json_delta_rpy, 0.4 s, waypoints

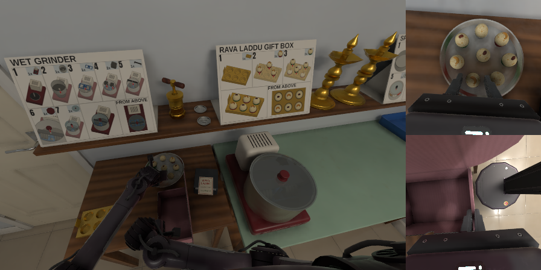R 273 108 873, 1 -21 -98, -100 -4 0, 5. L 586 157 837, 47 0 -88, 0 -100 0, 50. Base. Head -9 46. Camera 135 -10 1602, 69 -11 -72, -15 -99 0

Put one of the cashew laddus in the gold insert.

{"right": {"position": {"x": -0.4, "y": 0.3, "z": 0.1}, "grip": 0.00}, "left": {"position": {"x": -0.4, "y": 0.2, "z": -7.3}, "grip": 0.43}}
